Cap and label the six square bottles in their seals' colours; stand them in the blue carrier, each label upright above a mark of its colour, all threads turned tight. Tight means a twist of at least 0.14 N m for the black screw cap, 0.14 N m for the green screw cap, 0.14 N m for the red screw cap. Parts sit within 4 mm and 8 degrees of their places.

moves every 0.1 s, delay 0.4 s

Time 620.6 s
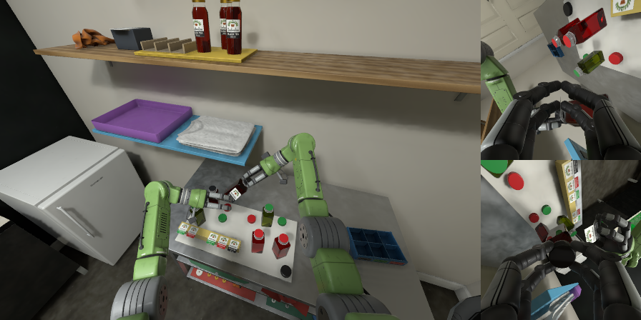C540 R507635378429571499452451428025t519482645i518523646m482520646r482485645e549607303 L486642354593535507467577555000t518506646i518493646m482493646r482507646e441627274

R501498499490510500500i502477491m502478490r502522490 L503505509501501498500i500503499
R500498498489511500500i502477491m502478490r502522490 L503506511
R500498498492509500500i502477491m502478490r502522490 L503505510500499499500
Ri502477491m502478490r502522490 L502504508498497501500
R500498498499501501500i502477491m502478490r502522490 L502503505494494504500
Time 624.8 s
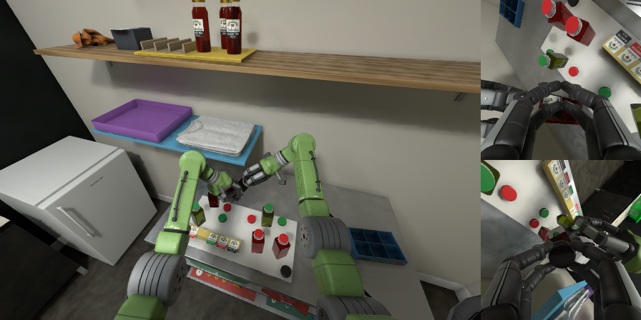C540 R507635378429571500441441445025t519482645i518523647m482520646r482485645e549607302 L493645366552584515423554465000t518506646i518493646m482495645r482508646e452613283

Ri503477490m503478490r503521491 Lt500500499r500504499
Ri503477490m503477490r503521491 Li500501499r500504499
Ri503477490m503477490r503521491 Lr500504499
Ri503477490m503478490r503521491 Lt500499500r500505500
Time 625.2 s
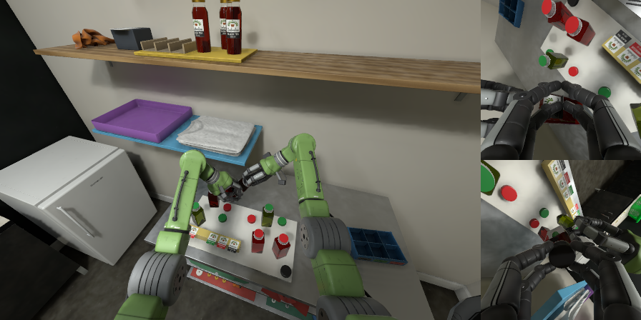C540 R507635378429571500441441445025t519482645i518523647m482520646r482485645e549607302 L493644366552584515423554465000t518507647i518493647m482496644r482511646e452613283

Ri503477490m503478490r503521491 Lr500506500
Ri503477490m503478490r503521491
Ri503477490m503477490r503521491
Ri503477490m503477490r503521491
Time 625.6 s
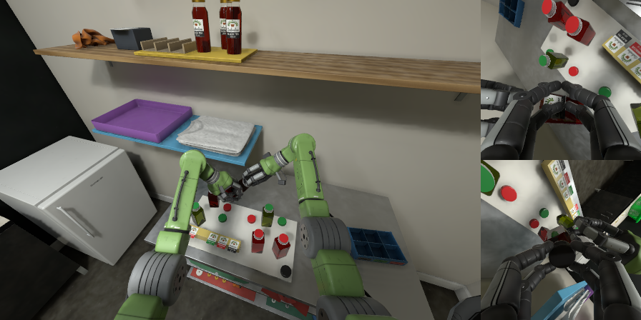C540 R507635378429571500441441445025t519482645i518523647m482520646r482485645e549607302 L493644367552584515423554465000t518507646i518493646m482498644r482514645e452613283

Ri503476490m503477490r503521491 Lr500509502
Ri503476490m503478490r503521491 Lr500510502
Ri503476490m503477490r503521491 Lr500510502
Ri503476490m503477490r503521491 Lr500510502
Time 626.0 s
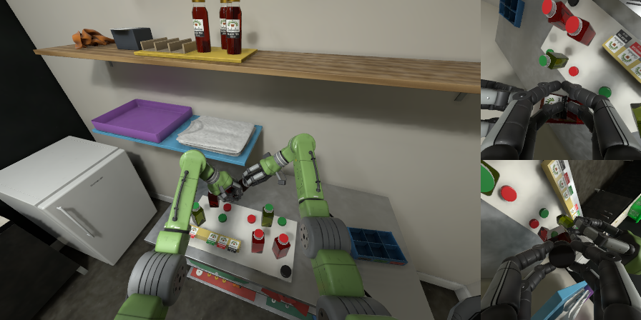C540 R507635378429571500441441445025t519482645i518523647m482520646r482485645e549607302 L493644367552584515423554466000t518507646i518493646m482498643r482517645e452613283

Ri503476490m503477490r503521491 Lr500508501
Ri503476490m503477490r503521491 Lr500507500
Ri503476490m503477490r503521491 Lr500506499
Ri503476490m503477490r503521491 Lt500507500i500493500m500488503r500489500
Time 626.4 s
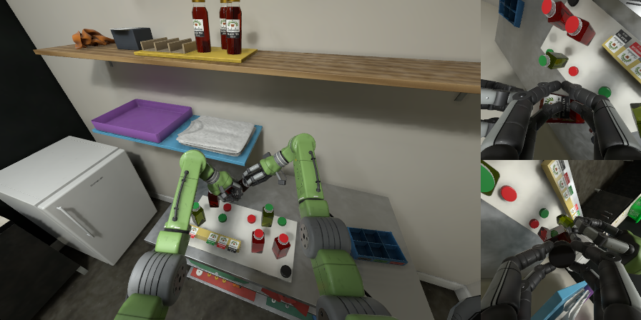C540 R507635378429571500441441445025t519482645i518523647m482520646r482485645e549607302 L493644367552584515423554465000t518507646i518493646m482497644r482527647e452613283

Ri503476490m503477490r503521491 L497498494t500512500i500488500m500480503r500485499
Ri503476490m503477490r503521491 L494495489t500517501i500483501m500471503r500493500
Ri503476490m503477490r503521491 L492491486501502500500t500517500i500482500m500465501r500505499
R499498497500499501500i503476490m503477490r503521491 L491489486503505500500t500517500i500481500m500464498r500514500
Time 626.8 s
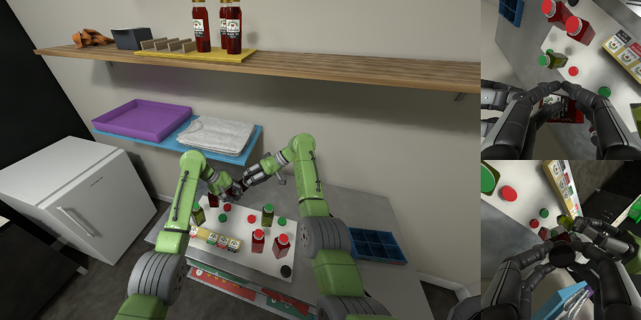C540 R507635378429571500441441445025t519482645i518523647m482520646r482485645e549607302 L493644367552584515423553465000t518507646i518493646m482497644r482534647e452613283

R499498498505495500500i503476490m503477490r503521491 L491490493512517500500t500517500i500481500m500471497r500517500
R500499499510490500500i503477490m503477490r503521491 L492493503521531501500t500512500m500493500
R500499499514485501500i503477490m503477490r503521491 L493496510527539501500m500505502
R500499499515483501500i503477490m503477490r503521491 L495497512530541501500m500509502
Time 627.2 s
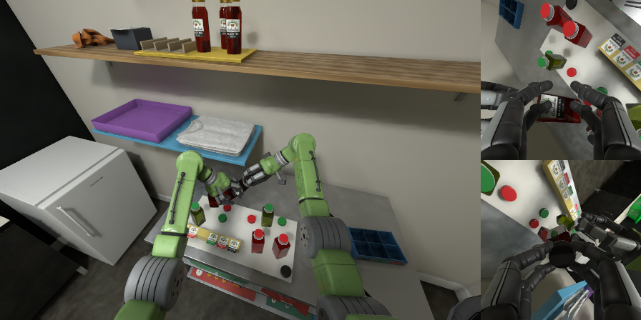C540 R507635378429571499441441445024t519482645i518523647m482520646r482485646e549606302 L491643363552584515423553466032t518525647i518477647m482472646r482525647e451613280

R500498499516483500500t498515494i503477491m503478490r503521491 L496497512532540502500m500506501
R500498498517483500500i503477491m503478490r503521491 L496497511533539502500
R500498497517483501500i503477491m503477490r503522491 L495497511534538502500
R499498497516483501500t499515494i503477491m503477490r503521491 L496497511535537502500
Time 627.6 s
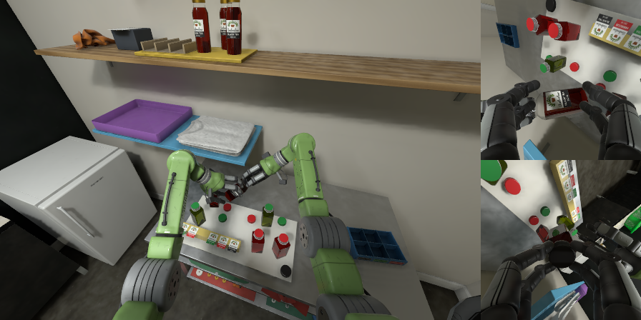C540 R507635378429571499449448431024t519482645i518522646m482520646r482484646e549607303 L488640364557581516418556511066t518541647i518459647m482452646r482541647e449615281

R499498498515484501500i503477491m503477490r503522490 L498500512535536502500
R500498499513486500500i503477491m503477490r503522490 L502503513535533503500
R501499499508491500500i503477491m503477490r503522490 L509510511525523502500
Ri503477491m503477490r503522490 L517516508513512501500
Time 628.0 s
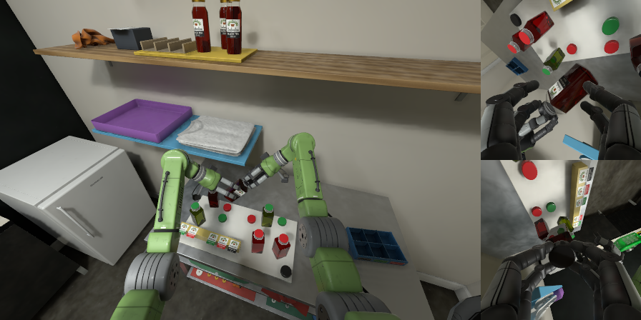C540 R507635378430571498469467411024t518482646i518522646m482520646r482484646e548609303 L486639369565574517442533575068t518542647i518458647m482457647r482542647e447619286

Ri503477491m503477490r503522490 L519517504505504500500
Ri503477491m503477490r503522490 L517514502
Ri503477491m503477490r503522490 L510508500
Ri503477491m503477490r503522490
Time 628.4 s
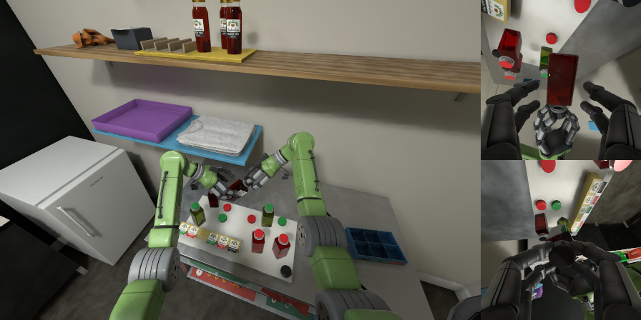C540 R507635378430572497488484402024t518482646i518522646m482520646r482484646e548609304 L487640375571568518483491598068t518542647i518458647m482457647r482542647e446622290

Ri503477491m503477490r503522490
Ri503477491m503477490r503522490
Ri503478491m503477490r503522490
Ri503478491m503477490r503522490
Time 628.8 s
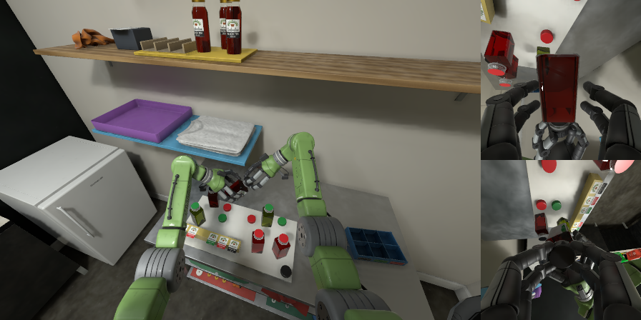C540 R507635378430572497488484402024t518482646i518522646m482520646r482484646e548609304 L494646377572567519487487598068t518542647i518458647m482457647r482542647e448624290

Rt499519491i503472487m503472486r503527486 Lt500495500i500505500m500505500r500495500
Rt499520491i503470487m503470485r503529485
Ri503470487m503470485r503529485 Lt500495500i500505500m500505500r500495500
Ri503471487m503470485r503529485 Lt500495500i500505500m500505500r500495500
Ri503471487m503471485r503529485 Lt500495500i500505500m500505500r500495500
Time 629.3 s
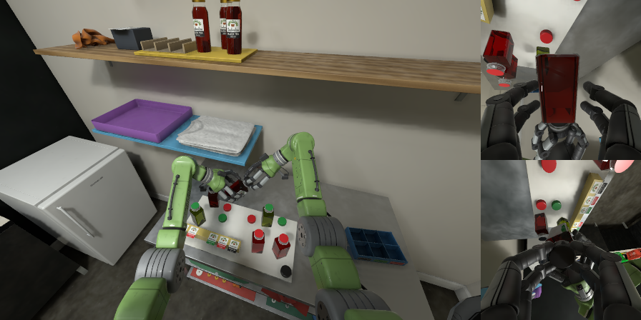C540 R507635378430572497488484402024t518482646i518522646m482520646r482484646e548609304 L494647377572567519486487598068t518542647i518458647m482458647r482542647e448624290

Ri503471487m503471485r503529485 Lt500495500i500500499m500505500r500495500
Ri503471487m503471485r503529485 L500499499t500495500i500499500m500501500r500495500
Ri503471487m503471485r503529485 Lt500494500m500499500r500495500
Ri503471488m503471486r503529485 Lt500494500r500495500
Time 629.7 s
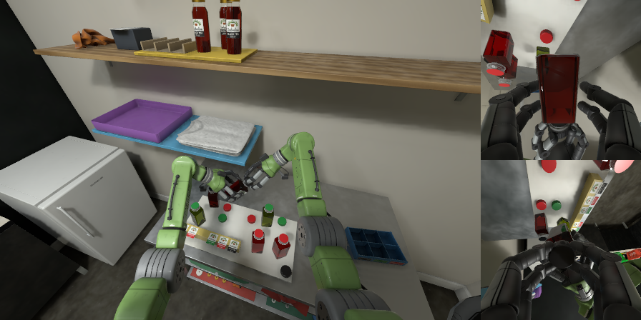C540 R507635378430572497488484402024t519482645i518522646m482519646r482485646e548609304 L494646377572567519486487598057t518536647i518463647m482463647r482536647e448624290

Ri503471488m503471486r503529485 Lt500499500r500495500
Ri503471488m503471486r503529485 Lt500493498i500513498m500513498r500489497
Ri503471488m503471486r503529485 Lt500484494i500527493m500527493r500478492
Ri503471487m503471485r503529485 Lt500476491i500537489m500537488r500467487
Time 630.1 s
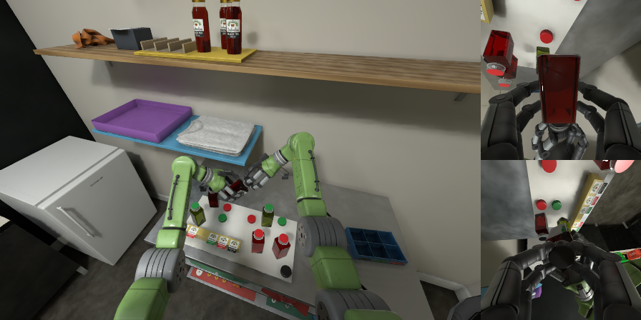C540 R507635378430572497488484402024t519482645i518522646m482519645r482485646e548609304 L494647377572567519486487598051t518530647i518463647m482464647r482531647e448624290

Ri503471487m503471485r503529485 Li500535489m500535488r500468487
R500498498496504500500i503471488m503471486r503529485
R500499498487514500500i503471488m503471486r503529485
R500499499477525500500i503471488m503471486r503529485 Lm500534489
R501499499469533500500i503471488m503471486r503529485
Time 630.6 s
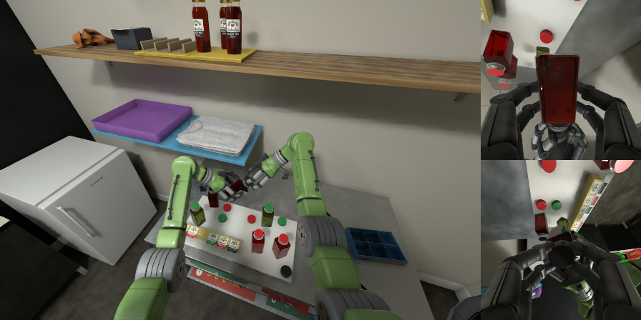C540 R507635378430572497488484402024t519482645i518522646m482519645r482485646e548609304 L494647377571567519486487598046t518527646i518465646m482466646r482528646e448624290

R500499498465537500500i503471488m503471486r503529485e501496498
R500499498463539500500i503471488m503471486r503529485
R500499499463539500500i503471488m503471486r503529485
R500499499463539500500i503471487m503471485r503529484
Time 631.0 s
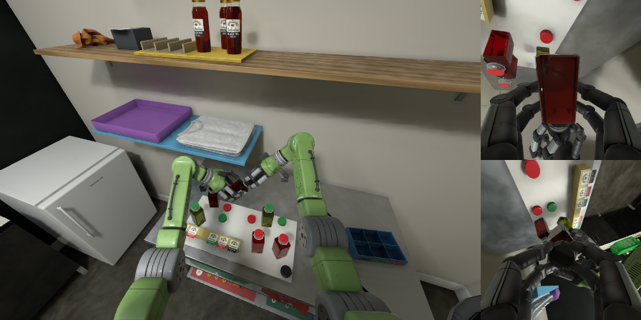C540 R507635378430571498465463414024t519482645i518522646m482519646r482485646e548608304 L494647377571567519486487598046t518527646i518465646m482466646r482528646e448624290

R500499498464540500500i503471487m503471485r503529484
R500499498464540500500i503471488m503471486r503529485
R500499498464539500500i503471487m503470485r503529485
R500498498463539500500i503471487m503470485r503529485
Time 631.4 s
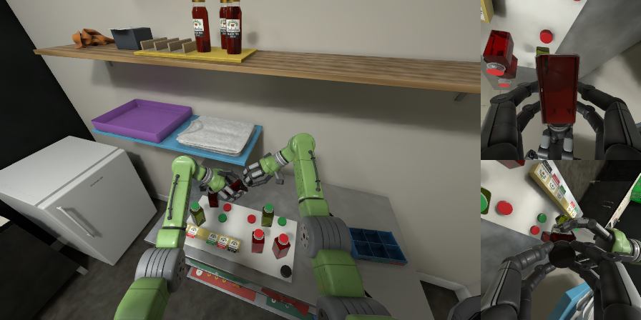C540 R507635378430571499431432474024t519482645i518522646m482519646r482485646e548606302 L494646377571567519486487598046t519527646i518465646m482466646r482528646e448624290

R500499498463540500500i503471487m503471485r503529485
R500499499464540500500i503471487m503471485r503529485e499495498
R500499499464540500500i503471487m503471485r503529485e499500499
R500498499464540500500i503471487m503471485r503529485e499500501
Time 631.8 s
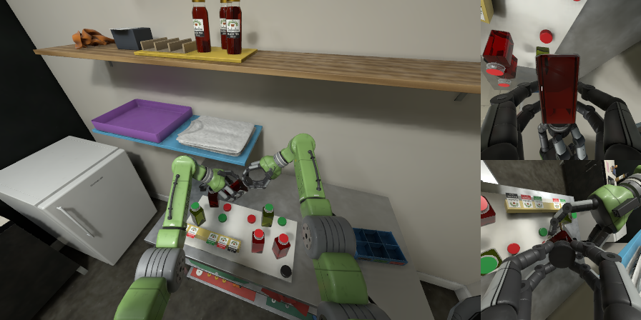C540 R507635377431572501441443557024t519482645i518522646m482519646r482485646e548600300 L494646377571567519486487598046t519527646i518465646m482466646r482528646e448624290

R500498499464540500500i503471487m503471485r503529485e499499502
R500498498464540500500i503471487m503471485r503529485e499500502
R500498499464539499500i503471487m503471485r503529485e499500502
R500498499464539499500i503471487m503471485r503529485e499499503
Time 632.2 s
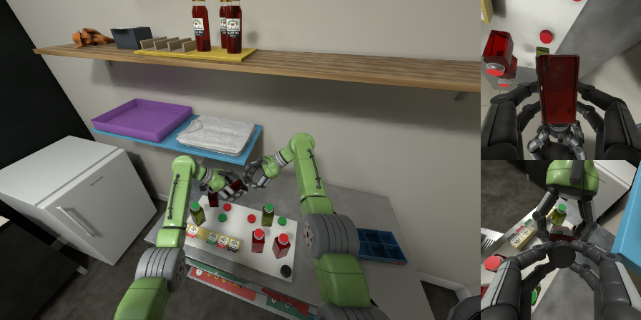C540 R507635377432573501481480596024t519482645i518522646m482519645r482485646e548598299 L494646377571567519486487598046t519527646i518465646m482466646r482528646e448624290

R500499499466537499500i503471488m503471486r503529485e499500503
R500499499470533500500i503471488m503471486r503529485e500502504
R500499499474529500500i503471488m503471486r503529485
R501498499476526499500i503471487m503471485r503529485
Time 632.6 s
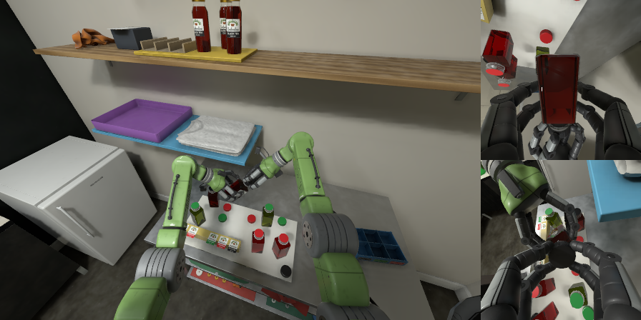C540 R507635377433574500536532588024t519482645i518522646m482519645r482485646e547598299 L494646377571567519486487598046t519527646i518465646m482466646r482528646e448623290

R500498499478524499500i503471487m503471485r503529485
R500499499479522499500i503471488m503471486r503529485
R501499499484518500500i503471488m503471486r503529485
R501499499492510500500i503471488m503470486r503529485
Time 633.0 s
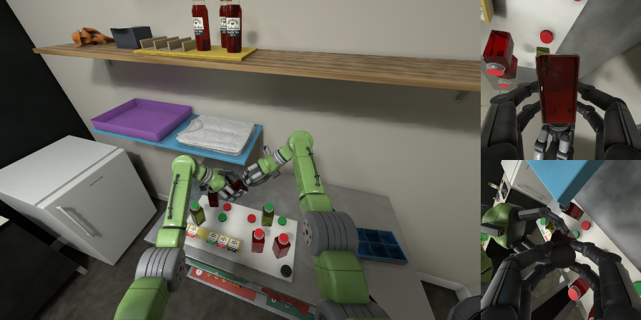C540 R507634377433574499567561543024t519482645i518522646m482519645r482485646e547597300 L494646377571567519486488598046t519527646i518465646m482466646r482528646e448623290

Ri503471487m503470485r503528485 Li500532490m500532490r500467486
Rt499521490i503471487m503470485r503528485
Ri503471487m503471485r503528485
Ri503471487m503470485r503528485 Lt500486496i500518497m500518496r500480494
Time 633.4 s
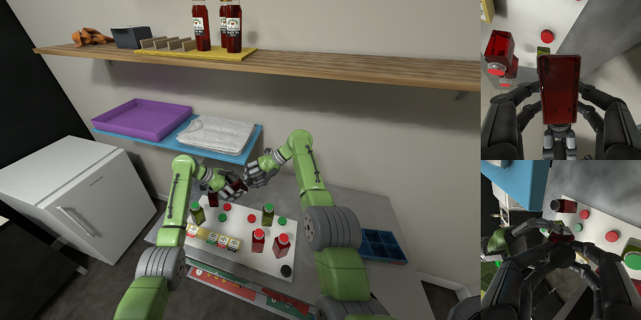C540 R507634377433574498574567507025t518482646i518522646m482520645r482485646e547592300 L494646377572568517487488598046t519528647i518466645m482467646r482529647e448623291

Ri503471487m503470485r503528485 Lt500499500i500502500m500502500r500498500
Ri503471488m503470486r503528485 Lt500501500i500499500m500499500r500501500
Ri503471488m503470486r503529485 Lt500501499i500499500m500499500r500501499
Ri503471488m503470486r503529485 Lt500501499i500499500m500499500r500501499
Ri503471488m503470486r503529485 Lt500502500i500498500m500498500r500502500
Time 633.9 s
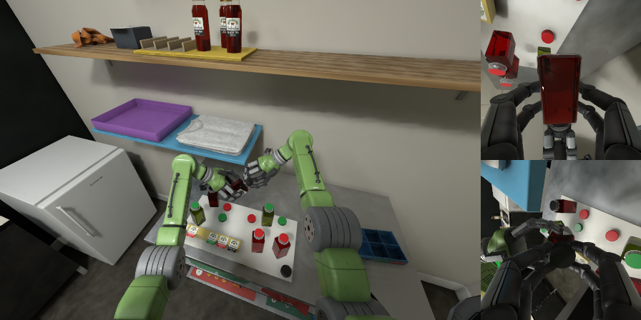C540 R507634377433574498574567507025t518482646i518522646m482520645r482485646e547592300 L494646377572568517488489599046t519528647i518466645m482467646r482529647e448623291

Rt499520491i503471488m503470486r503529485 Lt500510500i500492501m500492501r500509500
Ri503471488m503471486r503529485 Lt500510500i500492501m500491501
Ri503471488m503471486r503529485 Lt500506499i500495500m500495500
Ri503471488m503471486r503529485 Lt500501500i500501500m500499500r500502500
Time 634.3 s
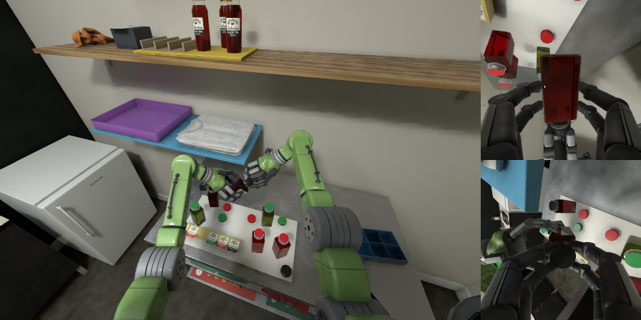C540 R507634377433574499574567506024t518482645i518522646m482520645r482485646e547592300 L494646377572567518487488598052t519531647i518463646m482464646r482532647e448623291

Ri503471488m503471486r503529485 L497497498i500503500m500503500
Ri503471488m503471486r503529485 L491491496i500503500
Ri503471488m503471486r502529485 L483485493498498499500
Ri503471488m502471486r502529485 L475482489494493496500
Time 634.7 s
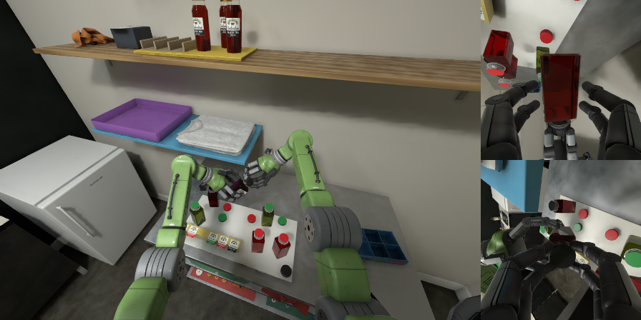C540 R507634377433574499574567505024t518482645i518522646m482520645r482485646e547592300 L494645377572567519486487598068t519540647i518456647m482457647r482540647e448623290

R500495498i503471488m502471486r502529485 L468484486487486491500i500501500m500501500
R502488498501499500500i503471488m502471486r502529485e501501504 L466492482478477484500
R509483496505495499500i503471488m502471486r502529485e503504502 L467500479470470479500e490504487
R522485494511489497500i503471488m502471486r502529485e507509500 L468506478465466475500
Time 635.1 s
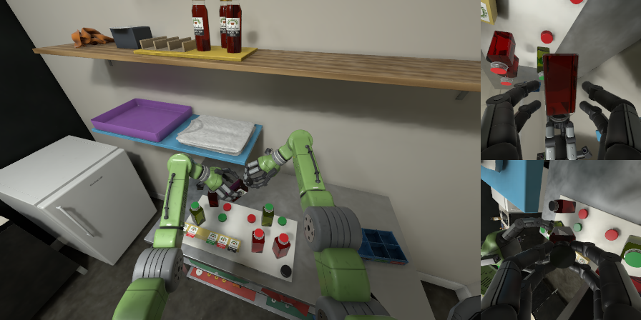C540 R507634377433574499574567505024t518482645i518522646m482520645r482485646e547592300 L489641376572567519484489598065t519540647i518459646m482459647r482540647e445623288

R535491491516484495500i503471488m502471486r502529485 L469509478463466472500
R544498489520480494500i503471488m502471486r502529485 L470511478462468470500
R549501489521476493500i503471488m502471486r502529485 L471510478461470469500
R550504489521474492500i502471488m502471486r502529485 L471510478460472468500
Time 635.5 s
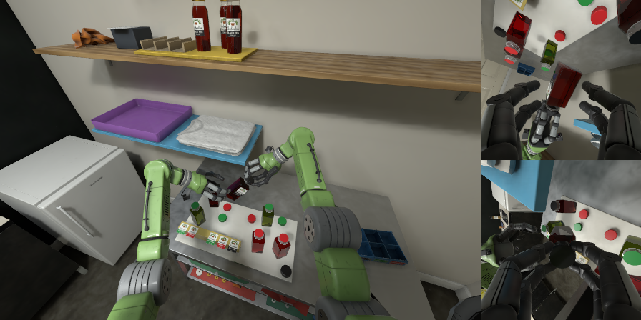C540 R508631377434575499575566509024t518482645i518522646m482520645r482485646e548593300 L477639370577559524457521588064t519540647i518460646m482460647r482540647e441625281

R550505489520474491500i502471488m502471486r502529485 L472510480461475468500
R550507489519473491500i502471488m502471486r502529485 L474509482465479470500
R550506489519472491500i502471488m502471486r502529485e515502495 L479506485472483475500e500502491
R550506489518472490500i502471488m502471486r502529485 L485504488480489482500e501500489
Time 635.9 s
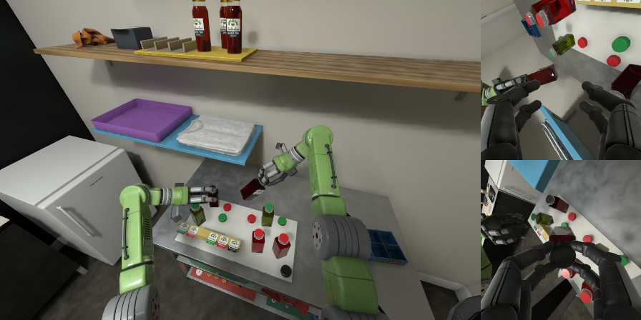C540 R525630373441581503572552546024t518482645i518522646m482520645r482485646e553597297 L464642362584541536447578535064t519540647i518460646m482460647r482540647e437630267

R550506489516472490500i502471488m502471486r502529485 L492502492489494489500
R550507489515471490500i502471488m502471486r502529485 L497502496495497495500
R549506489514470490500i502471488m502471486r502529485
R549506489513470489500i502471488m502471486r502529485
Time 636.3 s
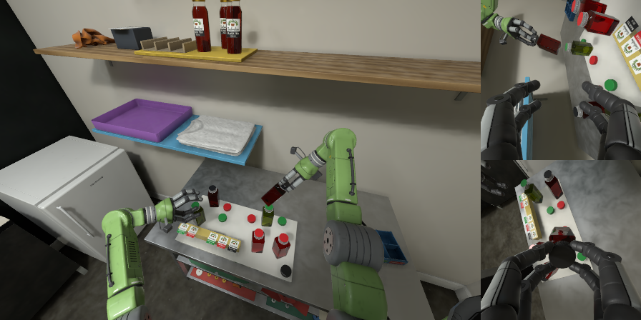C540 R546633370450587506552525582024t518482645i518522646m482520645r482485646e559599294 L453646355585526546484596477064t519540647i518460646m482460647r482540647e437631258

R549505489512470489500i502471488m502471486r502529485 L500499499
R549505489511470489500i502471487m502471486r502529485
R549505489510469489500i502471488m502471486r502529485
R549505489508468489500i502471488m502471486r502529485
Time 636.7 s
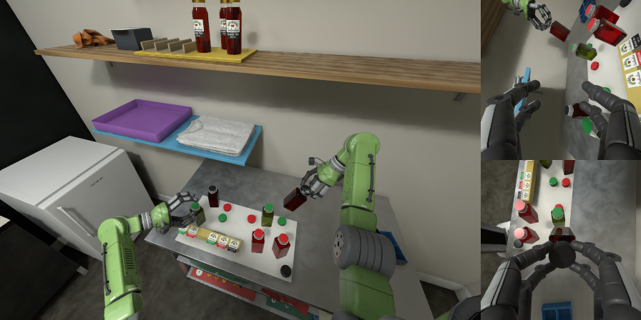C540 R567636366460591507516499599024t518482645i518522646m482520645r482485646e565602292 L451647354584522549495594466064t519540647i518460646m482460647r482540647e438632256

R549505489507468489500i502471487m502471486r502529484
R549505489506468489500i502471487m502471486r502529484
R549506489505468490500i502471488m502471486r502529485
R549506489504468490500i502471488m502471486r502529485
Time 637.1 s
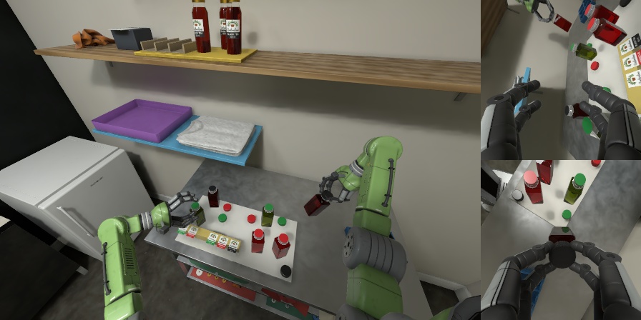C540 R588639361472596507471484594024t518482645i518522646m482520645r482485646e572604292 L451647354584522549495594466064t519540647i518460646m482460647r482540647e437632256

R547508489503468490500i502471487m502471486r502529484
R545511490502469490500i502471487m502471486r502529484
R540518491501473491500i502471487m502471486r502529484
R531528493501479493500i502471487m502471486r502529484
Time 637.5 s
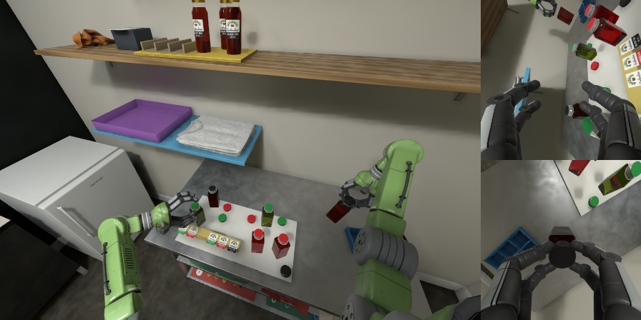C540 R609642357483598505429484569024t518482645i518522646m482520645r482485646e580606293 L451647354584522549495594466064t519540647i518460646m482460647r482540647e437632256

R520532495501485495500i502471487m502471486r502529484
R510528497i502471487m502471486r502529484
R502518498500498498500i502471487m502471486r502529484
R498508499i502471487m502471486r502529484
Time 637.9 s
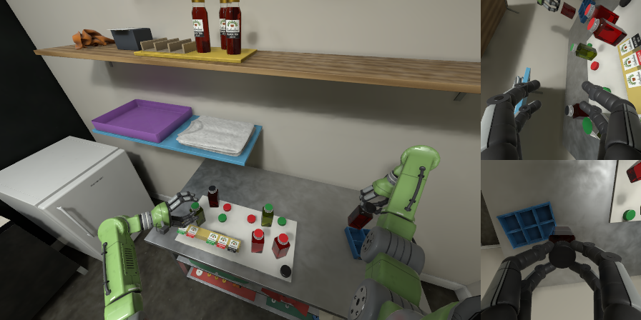C540 R629648353493600503405493532024t518482645i518522646m482520645r482485646e587611295 L451647354584522549495594466064t519540647i518460646m482460647r482540647e437632256

Ri502471487m502471486r502529484
Ri502471487m502471486r502529484
R499498499i502471487m502471486r502529484
Ri502471487m502471486r502529484
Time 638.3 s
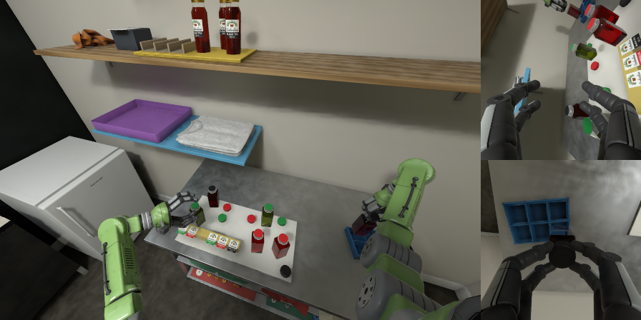C540 R635660352497600502402496518024t518482645i518522646m482520645r482485646e589617293 L451647353584522549495594466064t519540647i518460646m482460647r482540647e437632256

Ri502471487m502471486r502529484
R498497499i502471487m502471486r502529484
Ri502471487m502471486r502529484 L498500499
Ri502471487m502471486r502529484
Ri502471487m502471486r502529484
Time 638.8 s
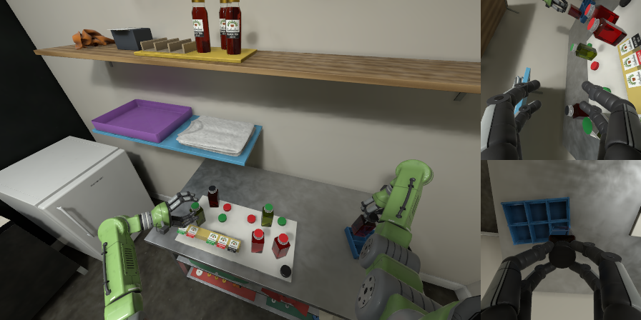C540 R635661352497600502402497518024t518482645i518522646m482520645r482485646e588618293 L451647354584522549495594466064t519540647i518460646m482460647r482540647e437632256

Ri502471487m502471486r502529484
R499498499500499500500i502471487m502471486r502529484 Lt500498500i500502500m500502500r500498500
R499500498500496499500i502471487m502471486r502529484 Lt500492500i500508500m500508500r500492500
R499503497500494498500i502471487m502471486r502529484 Lt500488500i500512500m500512500r500488500
R499507497499493498500i502471487m502471486r502529484 Lt500488500i500512500m500512500r500488500
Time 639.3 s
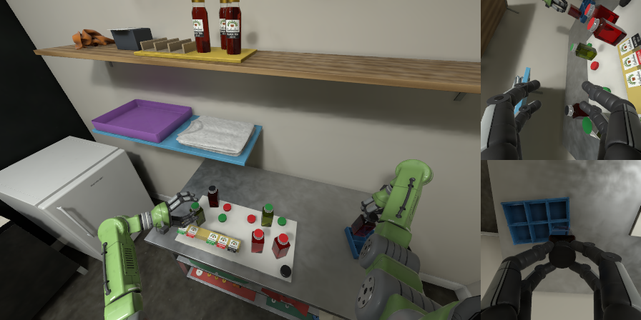C540 R635661352497600502402497518024t518482645i518522646m482520645r482485646e588618293 L451647354584522549495594466064t519540647i518460646m482460647r482540647e437632256

R499509497499494499500i502471487m502471486r502529484 Lt500487500i500512500m500512500r500487500
R499510498i502471487m502471486r502529484 Lt500487500i500512500m500512500r500487500
R499511498i502471487m502471486r502529484 Lt500494500i500511500m500511500r500492500
R499512498i502471487m502471486r502529484 Lt500495500i500505500m500505500r500493500
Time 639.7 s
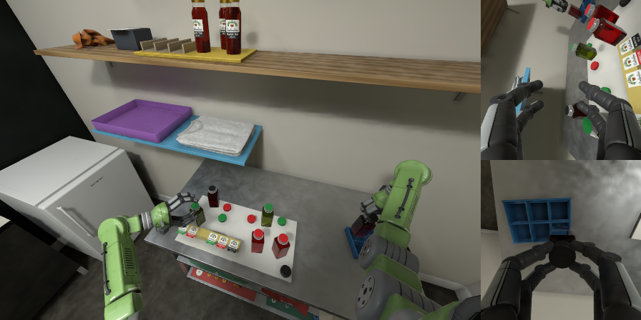C540 R635662352499600501401498514024t518482645i518522646m482520645r482485646e588619293 L451647354584522549495594466051t519533647i518466647m482466647r482534647e437632256

R499512498i502471487m502471486r502529484 Lt500498499r500497499
R499510499i502471487m502471486r502529484 Lt500494498i500505498m500505498r500492497
R499509499i502471487m502471486r502529484 Lt500499500i500502500m500502500r500499500
R499505499i502471487m502471486r502529484
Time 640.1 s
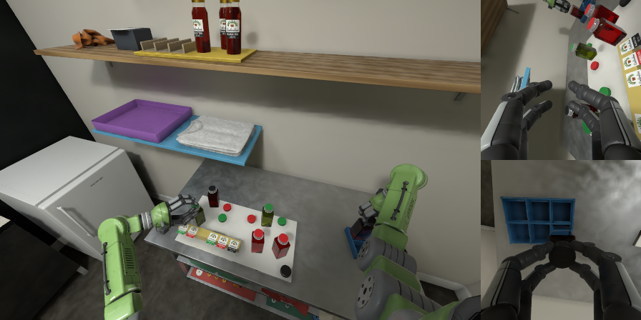C540 R635668352499600500400499508024t518482645i518522646m482520645r482485646e587620292 L451647354584522549495594466020t519518647i518482647m482482647r482519647e437632256

Ri502471487m502471486r502529484 Lr500502501
Ri502471487m502471486r502529484
Ri502471487m502471486r502529484 L499499499
Rt500516493i502476490m502476489r502524488
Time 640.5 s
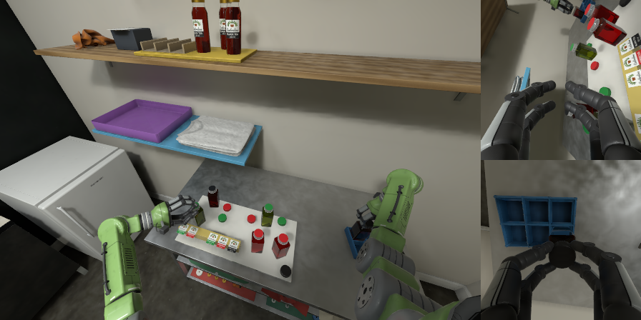C540 R635673352499600500400499508024t518482645i518522646m482520645r482485646e587621292 L451647354584522549495594466014t519514646i518485646m482485646r482514646e437632256

Rt500506498i501490498m501490497r501510497
Rt500499500i500501500m500501500r500499500
Rt499499500m500501500
Rt499499500i500501500m500501500r500499500
Rt500498500i500502500m500502500r500499500
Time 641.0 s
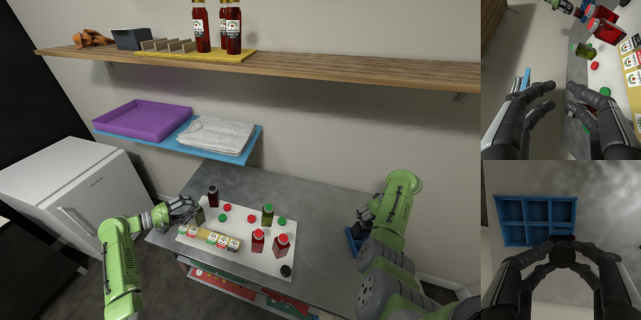C540 R635673352499600500400499508026t519482646i518523647m482520646r482484646e587621292 L451647354584522549495594466015t519515647i518484647m482484647r482515647e437632257

Rt500497500i500503500m500503500r500497500
Rt500497500i500503500m500503500
Rr500497500
R499499499i500499500m500500499
R499498499i500498500m500499500r500500499 L499500498
R499491499t500499500m500500501r500496500 L501503496501501500500
R497482499500499500500t500498501m500501501 L503507493
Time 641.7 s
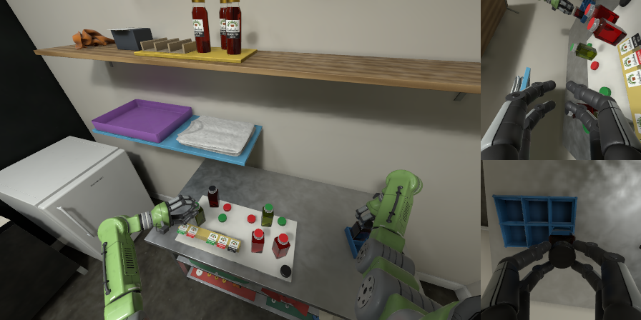C540 R635673352499600500400499509034t519477646i518527647m482524646r482481646e587621292 L451647354584522549495594466015t519515647i518484647m482484647r482515647e437632256

R484481502500492500500r500496501 L504512489502502500500
R468486505500483500500m500501500 L505515487502503500500
R452492509500475500500r500498500 L507519485502503499500
R443498511500470500500r500499500 L508522483503503499500
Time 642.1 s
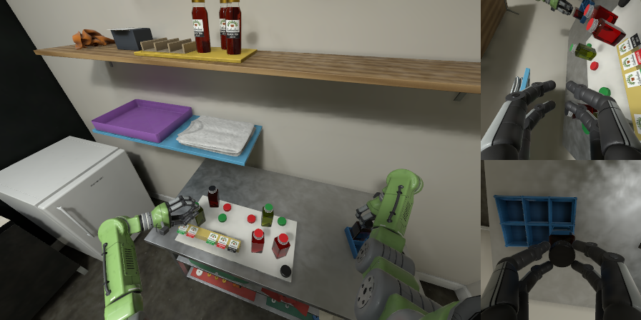C540 R635670352499600501400499508034t518476646i518526647m482525646r482477646e587621292 L452648353585522548495594467015t519515647i518484647m482484647r482515647e438632256

R438502512500468500500t500499500 L509525480503504499500
R438503512500467500500 L511527478504504500500
R439503513499467500500 L512528477504504499500
R440503512499467500500 L512528477504504499500
